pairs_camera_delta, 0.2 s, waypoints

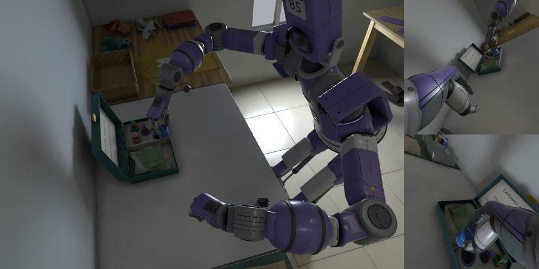R -162 -27 1228, 5 69 72, -60 60 -53, 35, tips 15 20 124, 24 70 126, 6 70 126, -10 42 56. L 5 230 864, -15 55 82, 76 60 -26, 13, tips 15 -27 124, 15 -67 126, 6 -44 74, -10 -40 66. Base. Camera 971, -5 -69 -72

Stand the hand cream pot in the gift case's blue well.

R: position x=-29 y=-10 z=+50 rotation rx=+0.1 ry=+0.1 rz=+0.1 grip=-15 thumb thumb_x=+1 thumb_y=+15 thumb_z=-3 index index_x=-1 index_y=-8 index_z=-1 middle middle_x=+0 middle_y=-9 middle_z=-3 ring ring_x=+0 ring_y=+0 ring_z=+0 | L: position x=+0 y=+0 z=+0 rotation rx=-0.5 ry=+0.5 rz=+0.2 grip=+1 thumb thumb_x=+0 thumb_y=+0 thumb_z=-1 index index_x=-1 index_y=-2 index_z=+0 middle middle_x=+0 middle_y=+0 middle_z=-1 ring ring_x=+0 ring_y=+1 ring_z=+0 | base forward=+0 left=+0 turn_left=+0.0
